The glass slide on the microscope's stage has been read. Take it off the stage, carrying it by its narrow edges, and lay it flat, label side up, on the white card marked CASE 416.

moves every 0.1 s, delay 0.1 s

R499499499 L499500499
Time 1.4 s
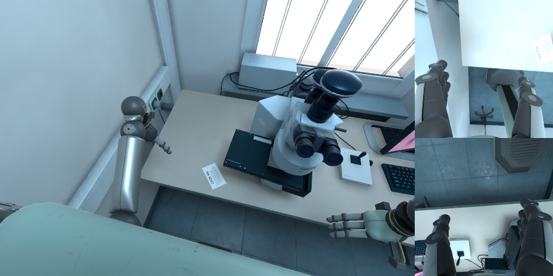C554 R614658270500600500403499524126t500425645i523574647m500574647r477574647e644558209 L440665352500600500597500476126t500576645i523426647m500426647r477426647e441636266

L499498500501501500500
L499494505503506503500
L500487513507514507500
L503479522511524511500
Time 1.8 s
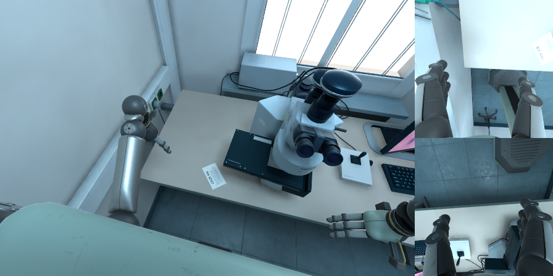C554 R614658270499600500403499524126t500425645i523574647m500574647r477574647e644558209 L440663353497600503595504470126t500576645i523426647m500426647r477426647e440636266

L509472527513533515500
L516466529515541519500
L525464527516547523500
L534466521515553526500
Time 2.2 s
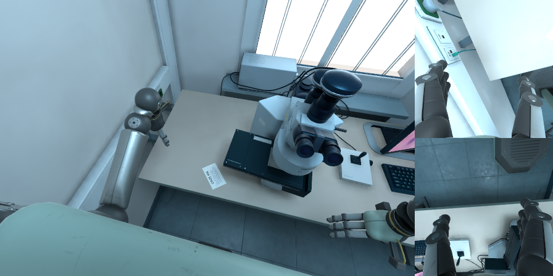C554 R614658270499600500403499524126t500425645i523574647m500574647r477574647e644558209 L445650366481593530562536430126t500576645i523426647m500426647r477426647e432634270

L541471512513558529500e461486512
L542479503512559531500e458483510
L539490493509558531500e459482507
L534500483506555529500
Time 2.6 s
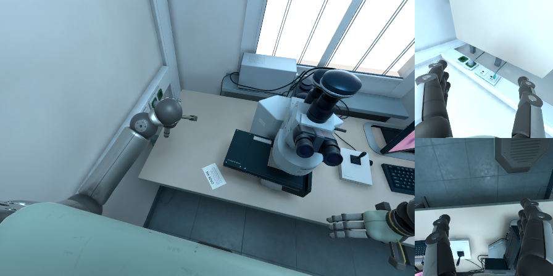C554 R614658270499600500403499524126t500425645i523574647m500574647r477574647e644558209 L463639371484575564469558425126t500576645i523426647m500426647r477426647e415628276

L527507477503549526500
L520512473501542522500
L514514473499533518500
L508512478498524513500
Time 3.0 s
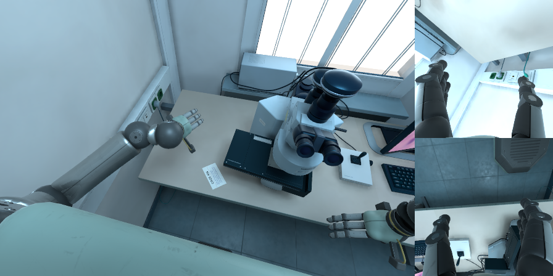C554 R614658270499600500403499524126t500425645i523574647m500574647r477574647e644558209 L475643361505570571412536471126t500576645i523426647m500426647r477426647e399619278

L504509485499515507500e492493499
L501504493499506503500e493494504
Le500499502
L499500499500500499500e502502499
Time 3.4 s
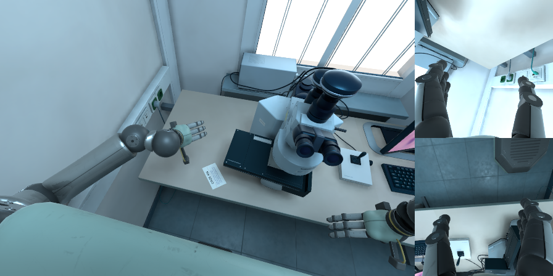C554 R614658270499600500403499524126t500425645i523574647m500574647r477574647e644558209 L477646356511572569404526487126t500576645i523426647m500426647r477426647e394616278

L499500499e501502499
Le501501499
hold
hold
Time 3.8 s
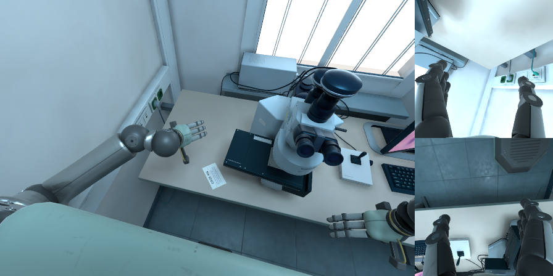C554 R614658270499600500403499524126t500425645i523574647m500574647r477574647e644558209 L477646356511572569405527488126t500576645i523426647m500426647r477426647e394616277

L501500499500501500500
L507501500499504501500
L516503500499509501500
L527505499499515502500
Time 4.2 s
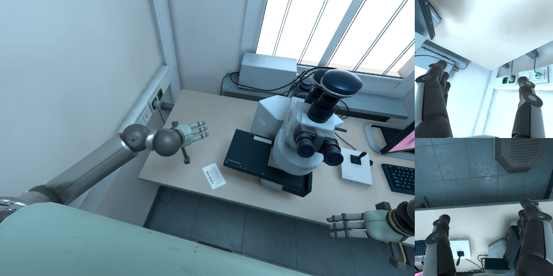C554 R614658270499600500403499524126t500425645i523574647m500574647r477574647e644558209 L480646356514572568404526492126t500576645i523426647m500426647r477426647e396617277

L536507499499521503500
L545508496499526503500e511494522
L552508493500531503500e513492526
L555508490502535504500e517492528
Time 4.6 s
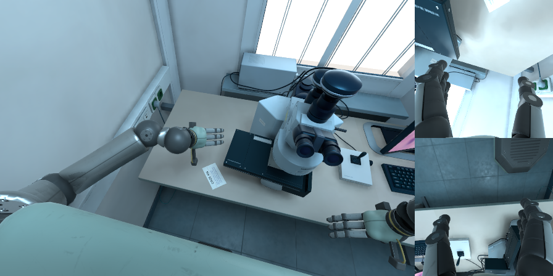C554 R614658270499600500403499524126t500425645i523574647m500574647r477574647e644558209 L495649355529574561404523519126t500576645i523426647m500426647r477426647e400616285

L557508486503539504500e520491530
L556506482504542504500e522487532
L552505479505543504500e523483533
L547505476507544503500e524480533
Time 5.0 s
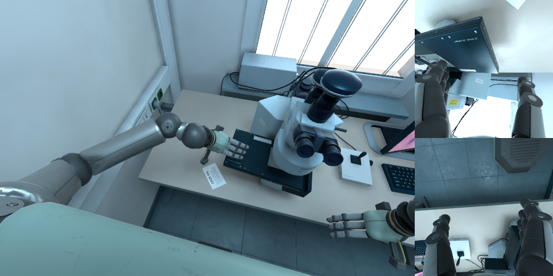C554 R614658270499600500403499524126t500425645i523574647m500574647r477574647e644558209 L523653348556574536434513574126t500576645i523426647m500426647r477426647e408612298

L539505476508544503500e523476533
L529504478508543503500e524474532
L520502481507541502500e523472529
L512501484507538501500e522470527
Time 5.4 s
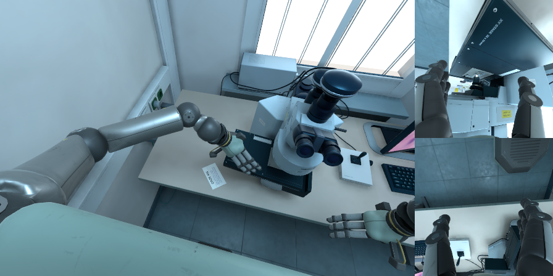C554 R614658270499600500403499524126t500425645i523574647m500574647r477574647e644558209 L539656338566575504493500600126t500576645i523426647m500426647r477426647e418602312

L505500488507535500500e520469524
L499498493506531500500e519471520
L495496497505527500500e518472517
L493495500505523499500e515474514
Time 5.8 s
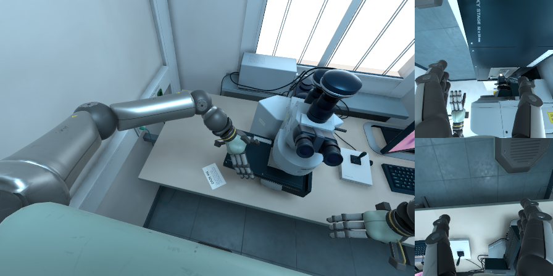C554 R614658270499600500403499524126t500425645i523574647m500574647r477574647e644558209 L541656333562576479542491590126t500576645i523426647m500426647r477426647e426589322

L492494502504519499500e512477511
L492495503503514499500e511481509
L494495503502510499500
L496496502501506500500
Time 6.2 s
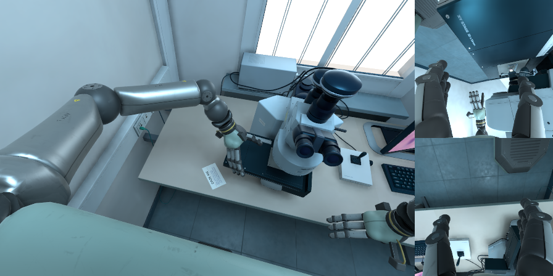C554 R614658270499600500403499524126t500425645i523574647m500574647r477574647e644558209 L538654334556577469563485577126t500576645i523426647m500426647r477426647e431579327

L497498500500503500500
hold
hold
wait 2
L498499499
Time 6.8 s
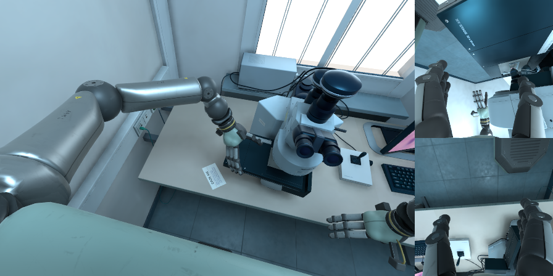C554 R614658270499600500403499524126t500425645i523574647m500574647r477574647e644558209 L538653335555576466567485572126t500576645i523426647m500426647r477426647e433577328

L498498498
hold
L498499499
hold
hold
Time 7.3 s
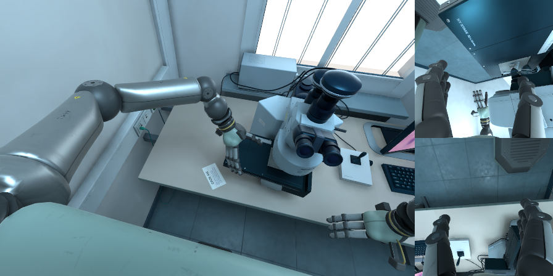C554 R614658270499600500403499524126t500425645i523574647m500574647r477574647e644558209 L537653334555577466567485573126t500576645i523426647m500426647r477426647e432577328

Li500498499r500498499
Li500490495r500490495
Li500486493r500486493
Li500480489r500480489
Li500484491r500485491
Li500487491r500487491
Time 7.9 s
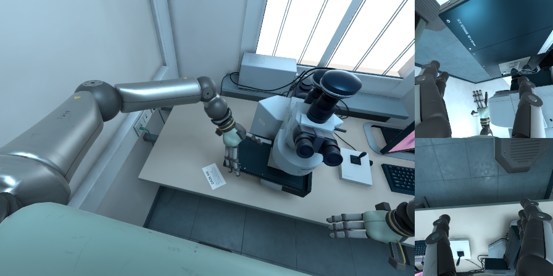C554 R614658270499600500403499524126t500425645i523574647m500574647r477574647e644558209 L537653334555577466567485573126t500576645i523413640m500426647r477413640e432577327

Li500491492r500490492
hold
hold
L504505498
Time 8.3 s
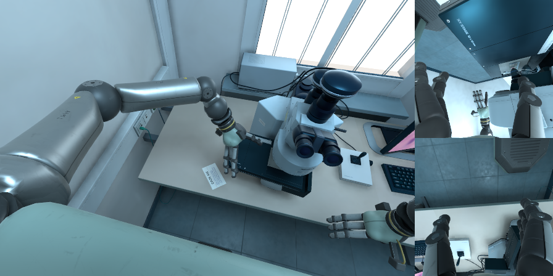C554 R614658270499600500403499524126t500425645i523574647m500574647r477574647e644558209 L537653334555577466567485573126t500576645i523400632m500426647r477400631e432577327

L512515497i500499500
L520523495
L527526493
L529524492
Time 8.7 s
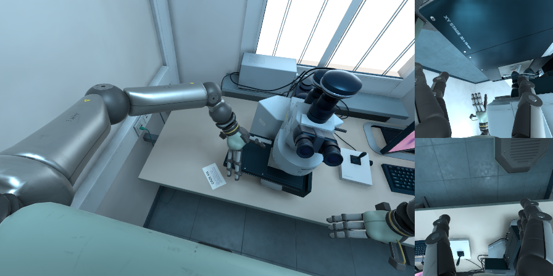C554 R614658270499600500403499524126t500425645i523574647m500574647r477574647e644558209 L541658334555576466567485572126t500576645i523397628m500426647r477397629e438581327

L528518492501499500500
L524513492
L520512492
L513511494
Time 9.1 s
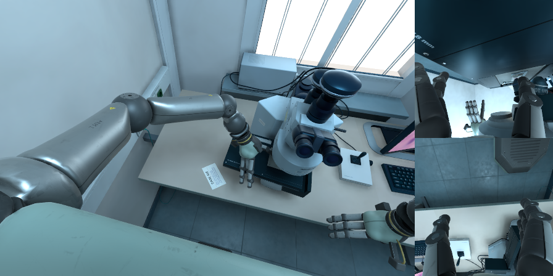C554 R613658270499600500403499524126t500425645i523574647m500574647r477574647e643558209 L555668330554577466567485573126t500576645i523397629m500426647r477397629e451585325

L505510496
L500507499
L498505499
hold
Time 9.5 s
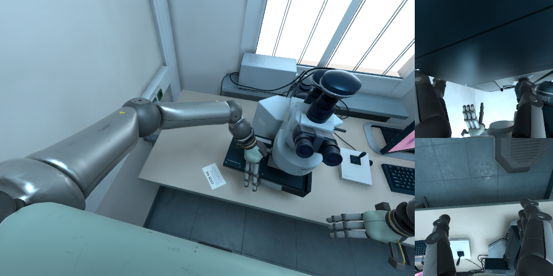C554 R613658270499600500403499524126t500425645i523574647m500574647r477574647e644558209 L559672329556576467567483573126t500577644i523397629m500426647r477397629e455587324

Lt500498501
hold
R499499500 L499504498
L500506496t500498501
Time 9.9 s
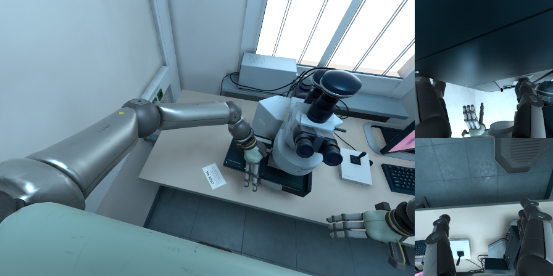C554 R614658270499600500403499524126t500425645i523574647m500574647r477574647e644558209 L560672330556576468566482573126t500577644i523397629m500426647r477397629e455588324

L500507494t500497501
L501508492
L501508490t500495502
L499507489t500493503
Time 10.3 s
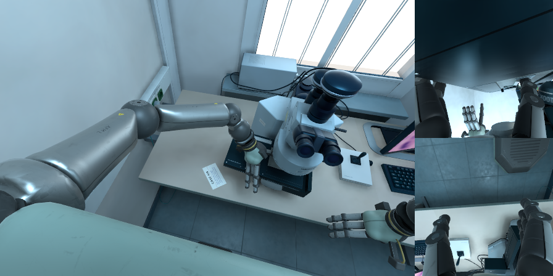C554 R614658270500600500403499524126t500425645i523574647m500574647r477574647e644558210 L560673329557576469565481573126t500579643i523397629m500426647r477397629e455589323

L496506489t500491504
L494505489t500489505
L493505489t500488506
L493505488t500486507
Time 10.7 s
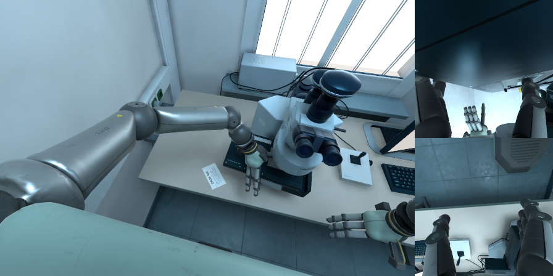C554 R614658270499600500403499524126t500425645i523574647m500574647r477574647e644558209 L560673325557576469565481573126t500582641i523397629m500426647r477397629e453590323

L492505489t500484507
L492504489t500482508
L490504492497502503500t500482507
L488504497497503503500t500482507
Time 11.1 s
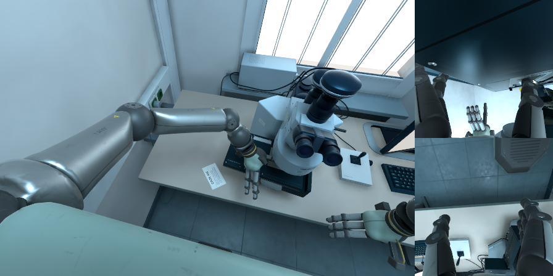C554 R613658270499600500403499524126t500425645i523574647m500574647r477574647e644558209 L559673322557576469566481573126t500582642i523397629m500426647r477397629e450591323

L487505501t500482506
L486506503497503504500
L485506504498503504500t500485505
L485506504498502504500
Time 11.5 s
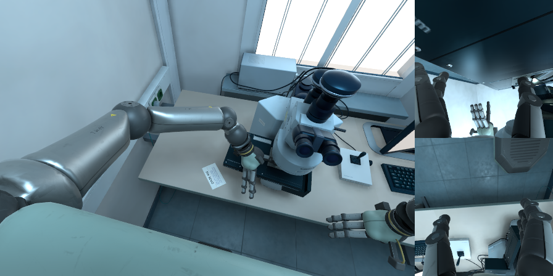C554 R613658270499600500403499524126t500425645i523574647m500574647r477574647e644558210 L556672322556576467568481571126t500575645i523397629m500426647r477397629e449589324

L486506504497501504500
L487506504497501504500t500488504
L488506503497501504500
L489506501t500490503
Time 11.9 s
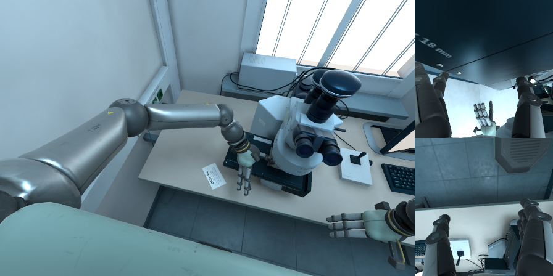C554 R613658270499600500403499524126t500425645i523574647m500574647r477574647e644558210 L552672325555576465571480568126t500573646i523397629m500426647r477397629e447588325

L491502500
L494496499t500491503
L497491498t500493503
L498487498t500495501
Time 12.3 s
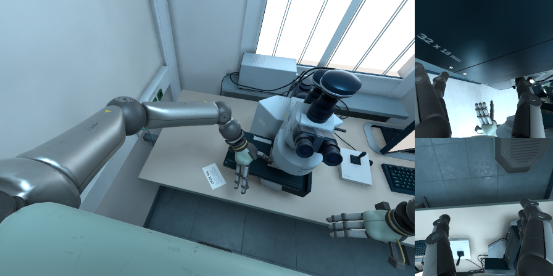C554 R613658270499600500403499524126t500425645i523574647m500574647r477574647e644558209 L550671325554576464572482567126t500570647i523397629m500426647r477397629e446587325

L498486501498495500500t500501498m500504500
L500488504496488498500t500501497m500507500
L500490506495484498500t500498497m500510500
L500490508495483497500t500494498m500511500
